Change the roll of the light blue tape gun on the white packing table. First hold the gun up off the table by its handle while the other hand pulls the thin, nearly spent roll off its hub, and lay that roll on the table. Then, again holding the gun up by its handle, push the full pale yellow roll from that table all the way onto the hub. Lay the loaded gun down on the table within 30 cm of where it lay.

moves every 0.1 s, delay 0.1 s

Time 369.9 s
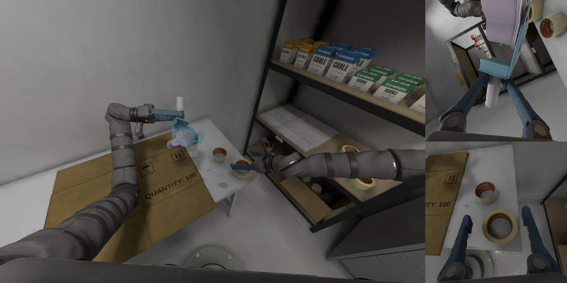C546 R536651357456567559580500559123e630567286 L468599378599510508488582556022e423627300

R502519500501500500500
R502527499
R502530499
R501529500
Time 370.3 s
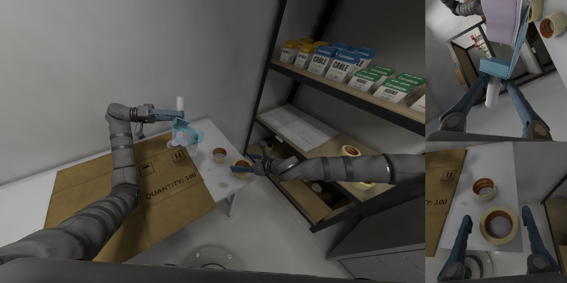C546 R536659356456567560580500559123e630573285 L467599378599510508488582556022e423627300

R501527500
R500524500
R500521499
R500514499
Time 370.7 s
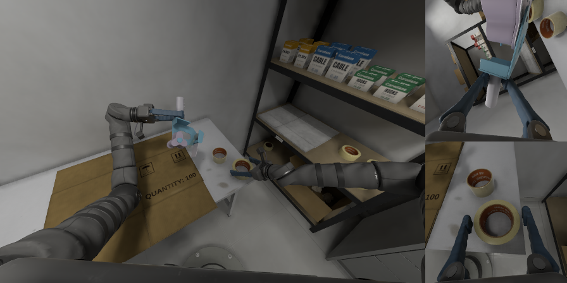C546 R536667356456567560580500559123e628579285 L468599378599510508488582556022e423627300

R500507500
hold
R500501500500500501468
hold
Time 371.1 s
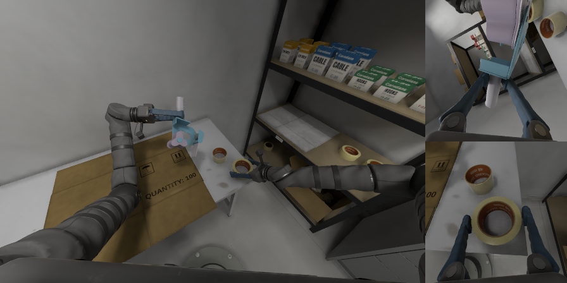C546 R536669357456567560580500559123e628581285 L467599378599510508488582556022e423627300

hold
hold
hold
hold
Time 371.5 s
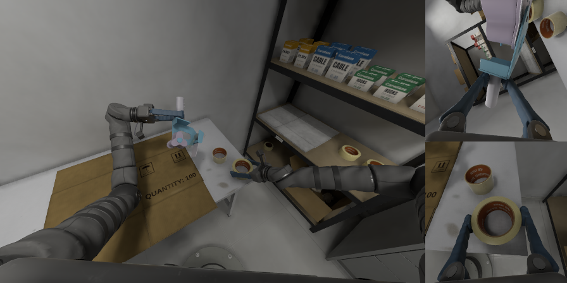C546 R536669356455566560580500559114e628581285 L468599378599510508488582556022e423627300

hold
hold
R500488500
R499475500500499500500
R497456499503497501500
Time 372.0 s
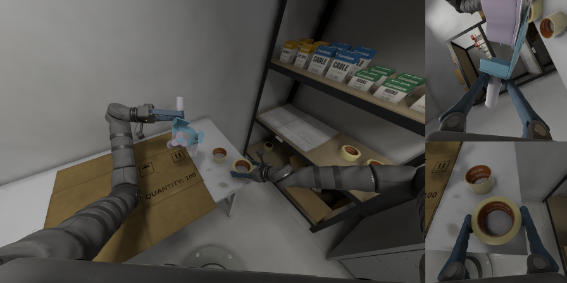C546 R536666356455566560580500559114e629579285 L468599378599510507488582556022e423627300

R494442498506493502500
R489432495511488505500
R484428492516482507500
R480428490520478509500
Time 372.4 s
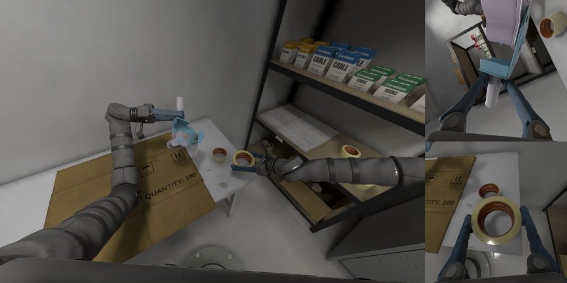C546 R533645355446558561573497568114e634569280 L467599378599509507488582556022e423627300

R479428489522476510500
R476430488522475511500
R473431486522474510500 L502500500
R465436485522475509500 L512501501
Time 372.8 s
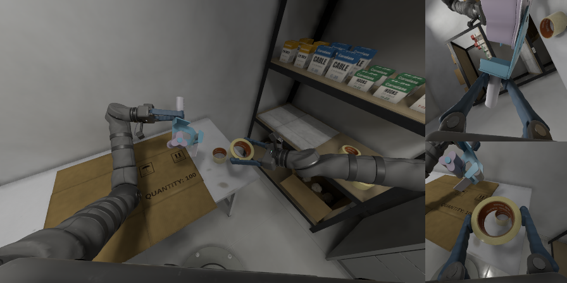C546 R525622351424536554552484584114e639568272 L468599378599510508488582556022e423627300

R456440483522476508500 L525502502
R445448483520478507500 L541504503
R439457483519480506500 L551504503e537504500
R436469487516483505500 L549504503e536503500
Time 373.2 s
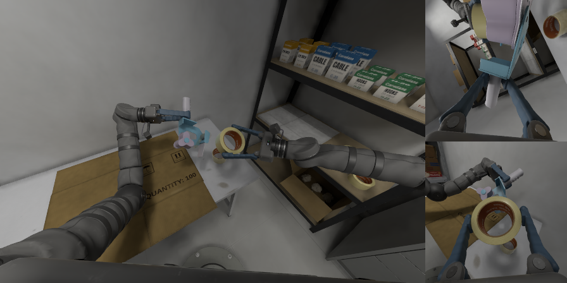C546 R508603346409519538530466589114e635573277 L479600379599510507488582556022e430628300

R441481492514486504500 L540503502e530501500
R454496500509491502500 L524502502
R469507506505495501500
R484510507
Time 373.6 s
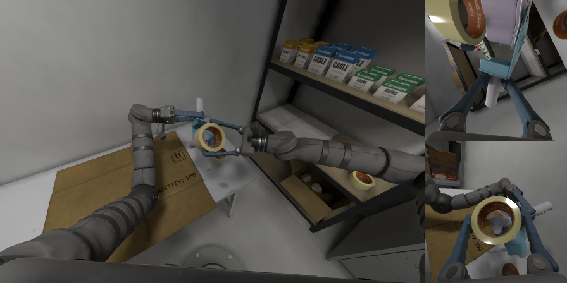C546 R491600345405512527520455587114e626579288 L489601379599510508488582556022e438629299

hold
hold
hold
hold
R498501501498501498500
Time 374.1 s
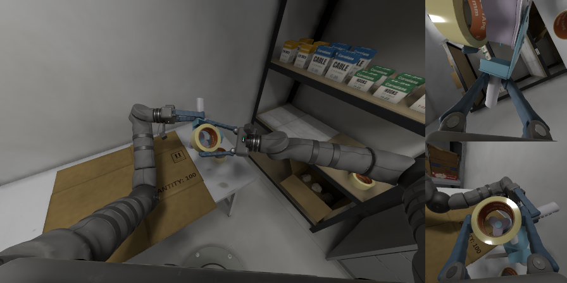C546 R489602347404512527519455587114e624581290 L489601379599510508488582556022e438629299

R495503503497501495500
R493504505497502494500
R494505506497502493500
R495505506
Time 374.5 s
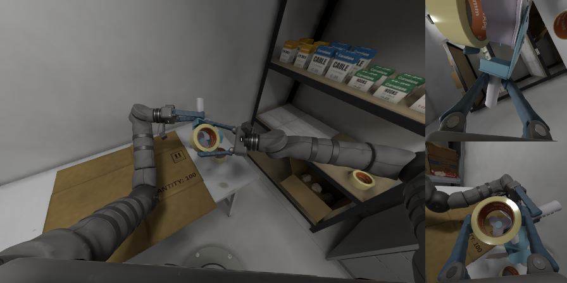C546 R488603348406517528519457588114e623574294 L489601379599510508488582556022e438629299

R496505505
R499506503
R501505501
R502504500
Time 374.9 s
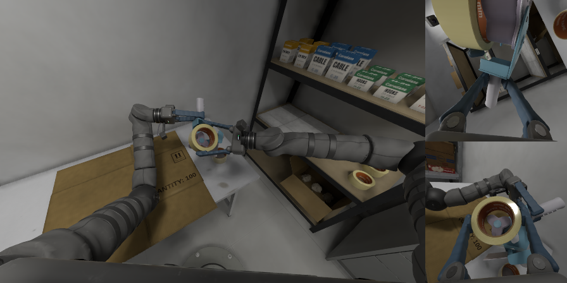C546 R487605349406520529518457589114e621573295 L489601379599510507488582556022e438629299

R502503500500500501500
R500503501501499503500
R499504502502498505500
R497506503503498507500
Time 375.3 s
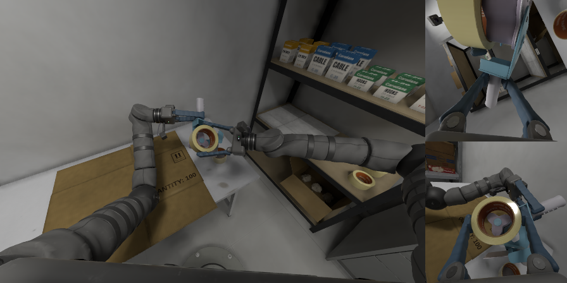C546 R487606349406518528518457588114e621578294 L489601379599510508488582557022e438629299

R496507504503498507500
hold
R498502502
R499500501501500501500
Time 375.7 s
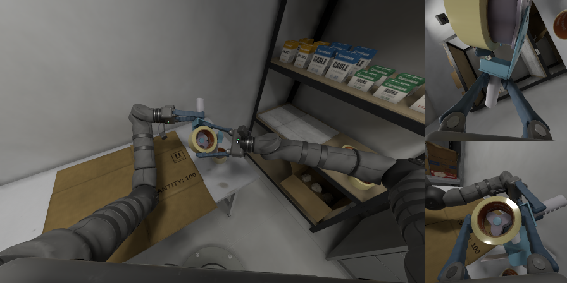C546 R486608351404511527519456588114e620587292 L489601379599510508488582556022e438629299

hold
R500500500
hold
hold
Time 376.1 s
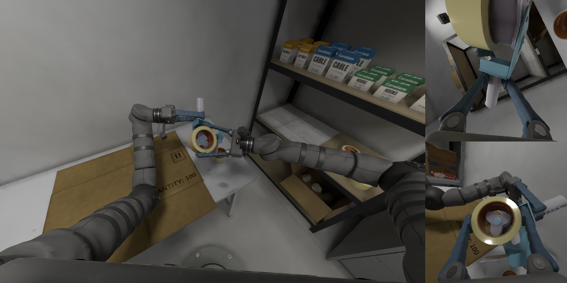C546 R486608351404511527519455587114e620588292 L489601379599510508488582556022e438629299

R498504502
R495508505 L500500500
R492511507
R491512508
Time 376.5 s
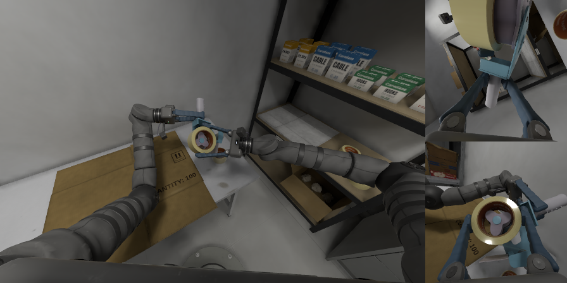C546 R485610352404511527519455587114e618590293 L489601379599510508488582556022e438629299

R492510507 L501499500498499499500
R495508506500501499500 L501498499496498499500
R497506503500501498500 L502497498494497498500
R498505502 L502495498492497498500
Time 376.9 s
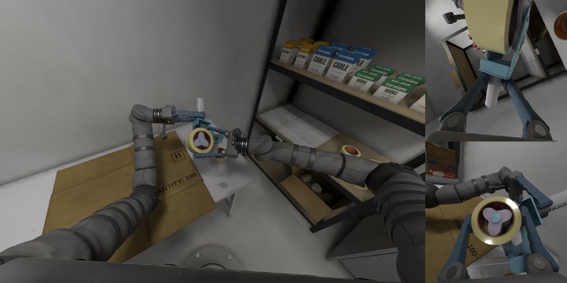C546 R483613354404511527519455587114e615592294 L489601379599509509488583555022e439629299

R498505502500501498500 L503495498489495497500
R498505503499501498500 L504494498486495496500
R497506504499501498500 L504492497483494495500
R497508504 L505490496480493494500
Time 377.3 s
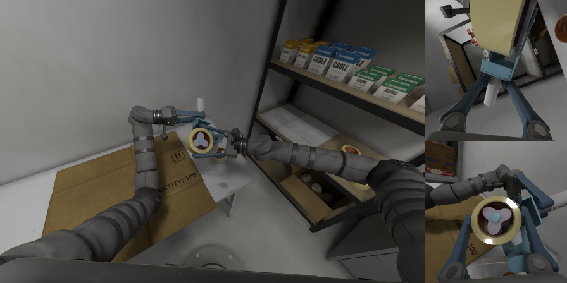C546 R482613354405513528520455587114e615590295 L490601380599509514486587548023e442631297

R497509505 L506489496478493493500
R498509505500501499500 L506488495478493493500
L506489495481495493500
hold
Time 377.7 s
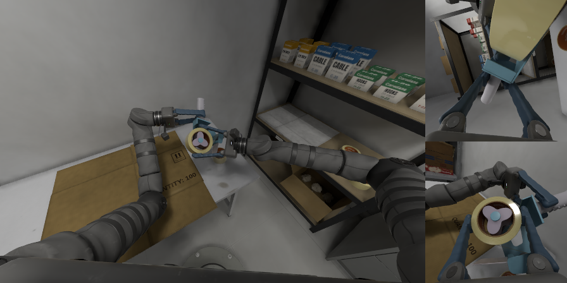C546 R482613354405514529520454586113e615589295 L490600380598508520485593535027e446632295

R497509506
hold
hold
hold
R499507504498500500500 L506492495496502497500
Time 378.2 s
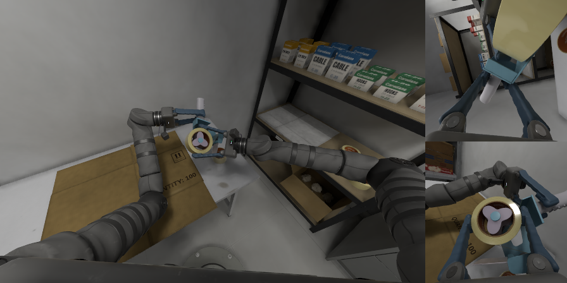C546 R482613354405514529520453586113e615589295 L490600380598508520485593534027e446632295

R500505503498499501500 L504495495503505499500
R501504502 L503497495509508501500
R501502501497498502500 L501500496513509502500
R501501501 L500500497513508503500
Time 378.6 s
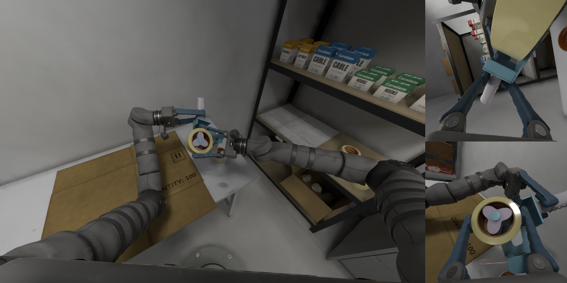C546 R482614354405513529520453586113e615591295 L490600379599508515486590542025e442631297

R502500500498499502500 L499501499510507503500e489494508
R503499500 L498501500508505502500
R504498499498499501500 L497502501506504502500
hold
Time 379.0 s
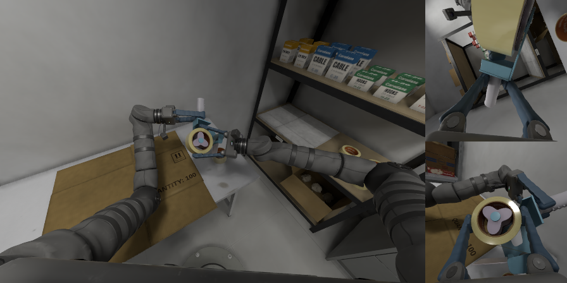C546 R482613354404511528520454586113e615592294 L490601379599509509488583554021e439629299

hold
R502498499
hold
hold
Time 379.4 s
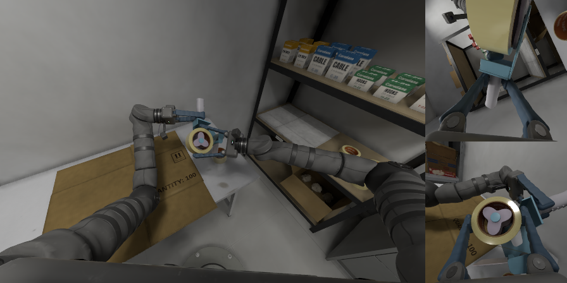C546 R482613354404511527519454587113e615592294 L490601379599510508488582555021e439629299

R502500500499500501511
hold
hold
hold
hold
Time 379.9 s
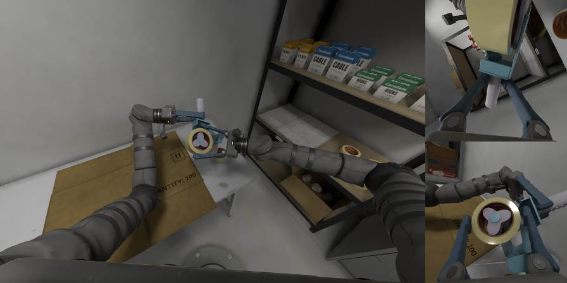C546 R483613354404511526519455587124e615592294 L489602379599510507488581558021e438629299

R500499499
R502497498
R504494496
R508488492
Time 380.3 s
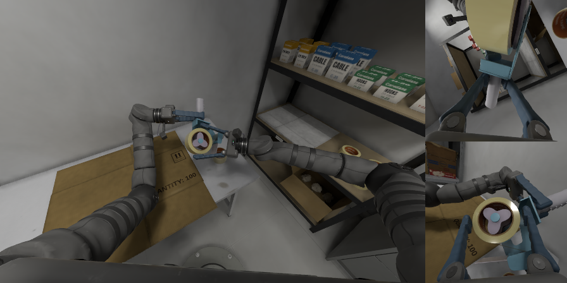C546 R483613354404511527519455587124e616592293 L489602379599510507488581557021e438629299

R512482487
R517474483
R520469480
R520468480
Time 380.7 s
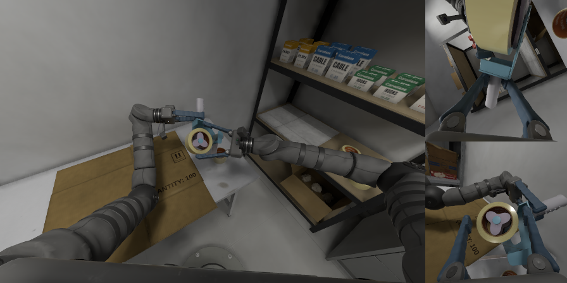C546 R487606349404511527520455587124e622585290 L489602379599510507488581557021e438629299

R518472482e521472487
R512482488
hold
R502497498
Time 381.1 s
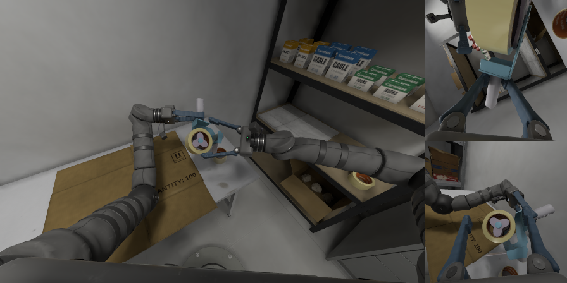C546 R493598344404511527519455587124e628578287 L489602379599510507488581557021e438629299

hold
hold
hold
L500502500505501501500
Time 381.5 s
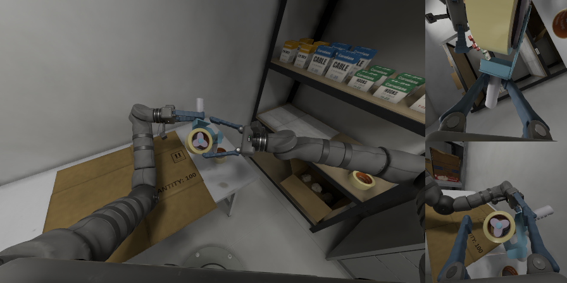C546 R493597344404511527519455587124e628578287 L489602379599510507488581557021e438629299

L499505500511503502500
L498510500519505503500
L498512500525506504500
L498513500529507506500
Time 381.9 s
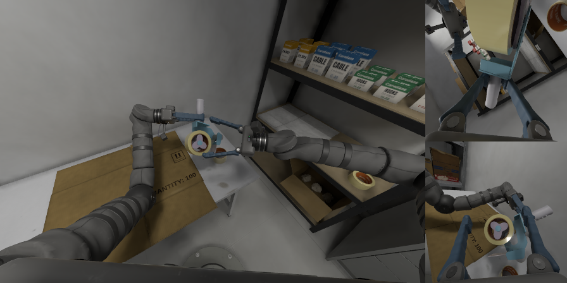C546 R493597344404511527519455587124e628578287 L489604380599511505489568573021e434629300

L498512500532507506500
L497509500533507507500e484495503
L497506500533508507500
L497503501533508507500
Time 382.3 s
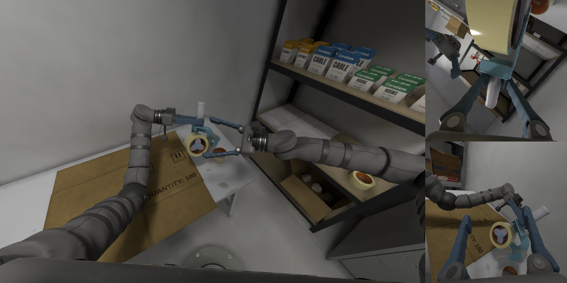C546 R493597344404511527519455587124e628578286 L488608380599517502492534594021e428627300

L497502501533508507500
L497502501534508506500
L497503500534508506500
L497506501534508506500e488498499
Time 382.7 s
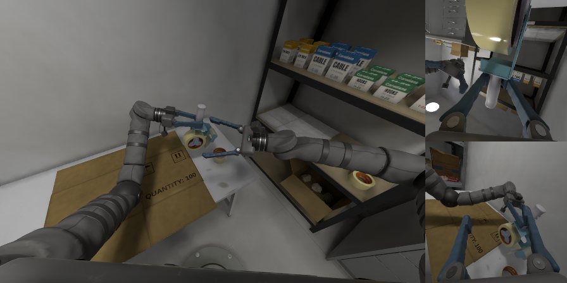C546 R493597344404511527519455587124e628578287 L487609380597523501500494600021e422625302

L497510500534508507500e490500497
L497515501535507507500
L498520501535508507500
L497526501535508507500
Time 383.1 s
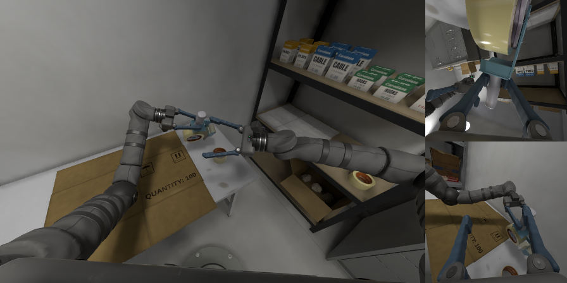C546 R493597344404511527519455587124e628578287 L487614380596529503510455589021e419626301

L497532501535508507500
L497540500535507507500
L497546501535507507500
L497554501535507507500e498514481
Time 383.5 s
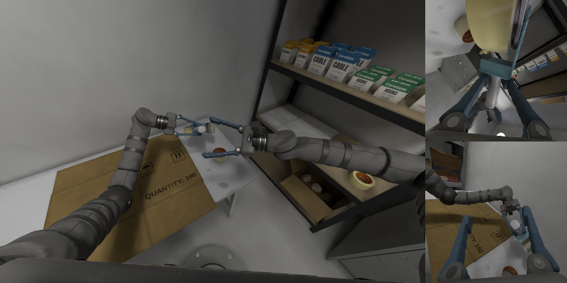C546 R493597344404511527519455587124e628578287 L486627381594533508522425563021e415628296

L498559501535508507500e501515481
L498564501535508507500
L498567501534507507500
L497567501528506506500
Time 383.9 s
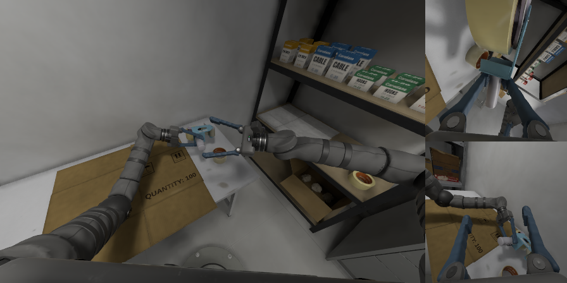C546 R493597344404511527519455587124e628578287 L485648381593535513531409526021e416633290

L498563500521504505500
L499551500513502503500
L499537500e509504497
L499521500
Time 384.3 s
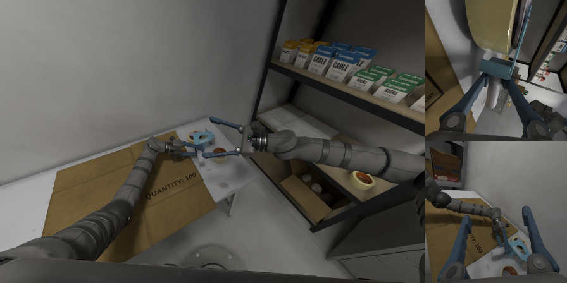C546 R493597344404511527519455587124e628578286 L485666381592535516535406508021e418635288

hold
hold
hold
L500500499500500501500
hold
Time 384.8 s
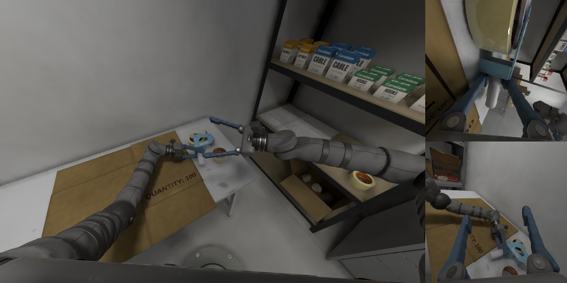C546 R493597344404511527519455587124e628578287 L485669381592535516535406506021e419635288

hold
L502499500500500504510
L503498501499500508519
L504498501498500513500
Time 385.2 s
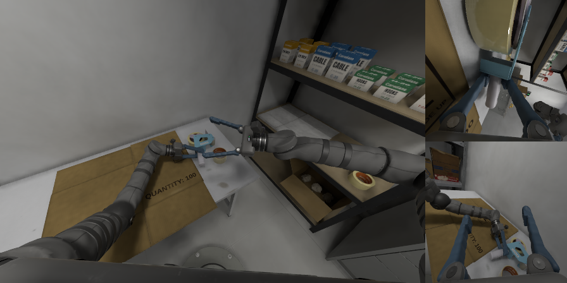C546 R493597344404511527519455587124e628578287 L485668381591538516538408507025e418635288

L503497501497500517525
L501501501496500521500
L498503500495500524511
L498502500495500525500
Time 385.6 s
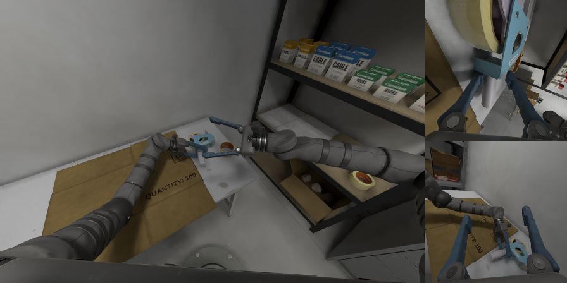C546 R493597344404511527519455587124e628578287 L487666382581557514556418510060e416632291

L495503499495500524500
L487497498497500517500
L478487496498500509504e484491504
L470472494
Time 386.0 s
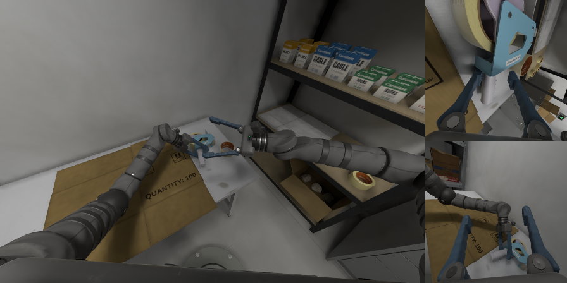C546 R493597344404511526519455587124e628578287 L483666381566574512573432513064e412628295

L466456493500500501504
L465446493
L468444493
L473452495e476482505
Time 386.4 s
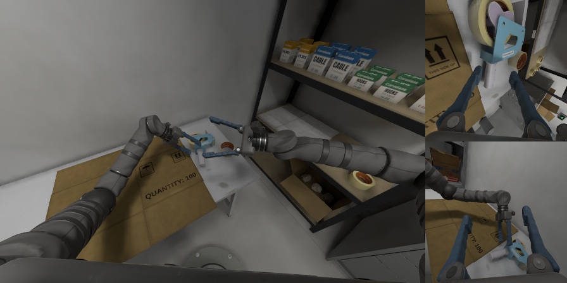C546 R493597344404511527519455587124e628578287 L472650379566574513573433513068e401623295

L480463496
L488478497
L494489498499501500503
hold
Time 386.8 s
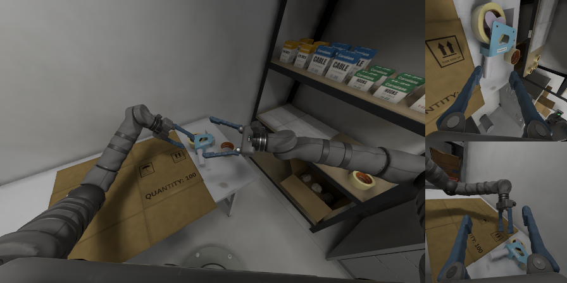C546 R493597344404511527519455587124e628578287 L467640378566574512573433513068e396619296

hold
hold
L501500500500500500503
hold
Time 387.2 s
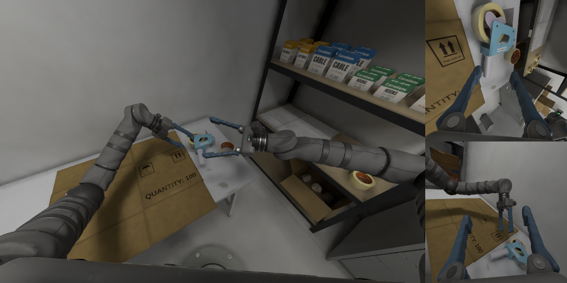C546 R493597344404511527519455587124e628578287 L467640378566575511573433513071e396619297

hold
hold
hold
hold
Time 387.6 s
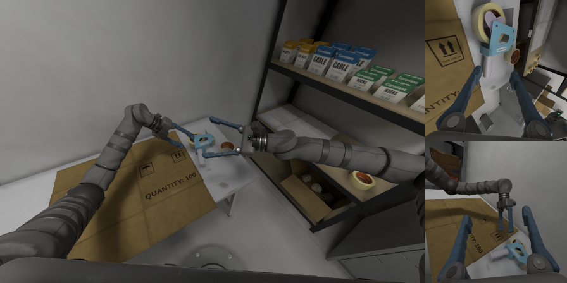C546 R493597344404511527519455587124e628578287 L467640378566575512573433513071e396619297

hold
hold
hold
hold
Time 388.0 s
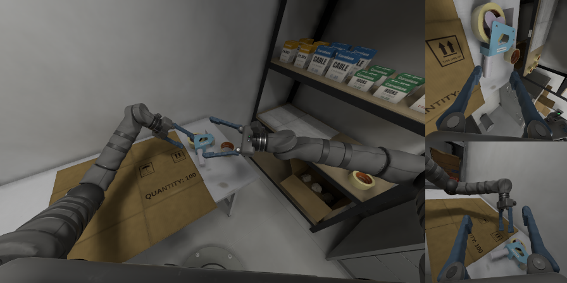C546 R493597344404511527519455587124e628578287 L467640378566575512573433513071e396619297

done
